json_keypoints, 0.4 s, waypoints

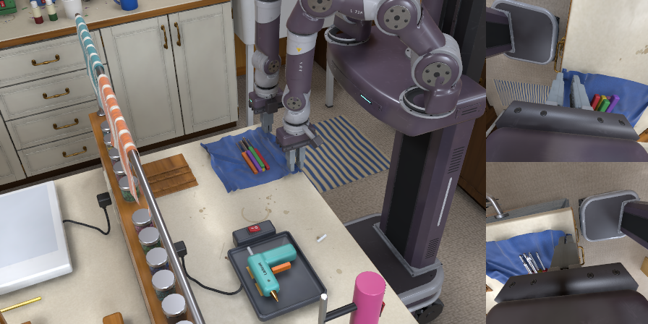R 326 -168 822, 1 0 -100, -100 -2 -1, 2. L 320 17 818, 0 0 -100, 100 2 0, 17. Base. Camera 823 1033 1780, -25 -72 -64, -93 36 -4
{"right": {"points": [324.5, -168.0, 941.5, 336.8, -168.3, 821.7, 314.8, -168.6, 821.4]}, "left": {"points": [320.3, 16.3, 937.7, 338.4, 17.0, 817.6, 301.3, 16.4, 817.7]}, "base": [0.0, 0.0, 0.000]}

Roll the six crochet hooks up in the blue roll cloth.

{"right": {"points": [325.0, -168.2, 941.2, 337.7, -168.4, 821.3, 314.7, -168.8, 821.1]}, "left": {"points": [319.7, 16.8, 934.6, 338.1, 17.3, 814.6, 300.9, 16.7, 814.6]}, "base": [0.1, -0.3, 0.000]}
